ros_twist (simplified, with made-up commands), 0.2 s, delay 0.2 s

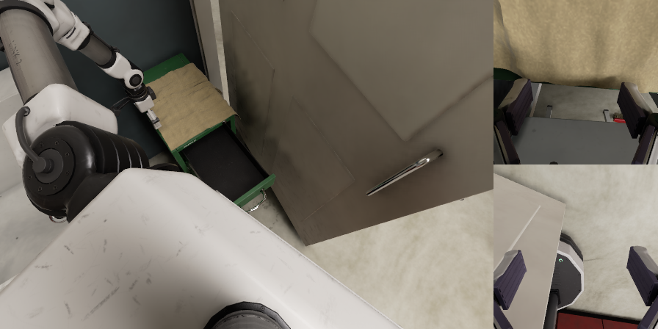R 563 -247 763, 0 0 -100, 0 -100 0, 96. L 294 627 643, -7 0 -100, -22 -98 1, 83. Camera 101 37 1421, 30 23 -93, 60 -80 0

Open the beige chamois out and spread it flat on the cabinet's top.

right_twist: {linear: {x: 0.003, y: 0.000, z: -0.003}, angular: {x: 0.00, y: 0.00, z: 0.00}}
right_gripper: {position: 0.096}
left_twist: {linear: {x: 0.120, y: 0.099, z: 0.043}, angular: {x: 0.05, y: 0.00, z: -0.07}}
left_gripper: {position: 0.083}
